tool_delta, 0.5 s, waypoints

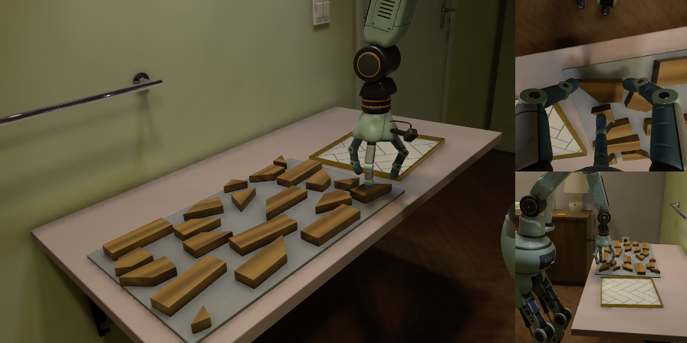R 225 415 877, 0 100 0, -100 0 -9, 73, tips 0 -45 146, 39 22 147, -39 22 147. Base. Camera 478, -4 40 92, 100 9 0

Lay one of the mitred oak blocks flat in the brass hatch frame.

R501499531500500500501t500500500i500500500m500500500
